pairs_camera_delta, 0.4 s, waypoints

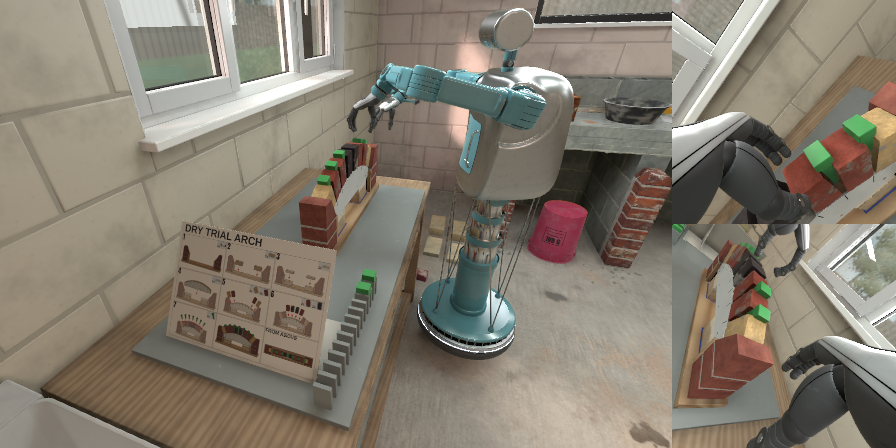R 219 -467 1618, -21 86 47, -84 9 -54, 88, tips 15 -5 125, 21 99 126, 4 98 125. L 105 -381 1351, -3 92 40, 94 16 -31, 49, tips 15 -14 124, 22 -78 125, 4 -79 125. Base. Camera 709, -2 -86 -50

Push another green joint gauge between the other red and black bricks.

R: position x=+0 y=+0 z=+0 rotation rx=+0.1 ry=+0.0 rz=+0.0 grip=-1 thumb thumb_x=+0 thumb_y=+0 thumb_z=+0 index index_x=+0 index_y=+0 index_z=+0 middle middle_x=+0 middle_y=+0 middle_z=+0 | L: position x=+30 y=+90 z=-110 rotation rx=+1.4 ry=+0.1 rz=-0.9 grip=+1 thumb thumb_x=+0 thumb_y=+0 thumb_z=+0 index index_x=+0 index_y=+0 index_z=+0 middle middle_x=+0 middle_y=+0 middle_z=+0 | base forward=+0 left=+0 turn_left=+0.0
